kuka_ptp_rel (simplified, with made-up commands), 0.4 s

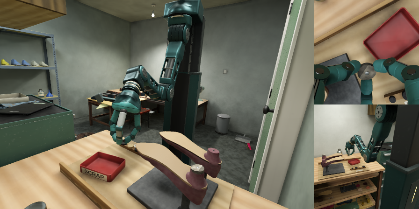R joints 4 18 101 20 -66 150, 594 -3 143, 30 -1 -95, -88 -40 -27, 21, tips 0 -19 151, 17 10 152, -16 9 151. Torso joints 622. Base. Camera 949 278 373, -89 -40 -24, -42 91 5

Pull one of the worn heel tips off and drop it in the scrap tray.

PTP_REL {A1 4.49, A2 0.47, A3 -12.35, A4 -1.33, A5 11.11, A6 1.34}
GRIP(6.2)
SET_thumb({thumb_x 0.0, thumb_y 5.6, thumb_z -4.5})
SET_index({index_x -7.1, index_y -4.1, index_z -9.0})
SET_middle({middle_x 7.1, middle_y -4.1, middle_z -8.0})
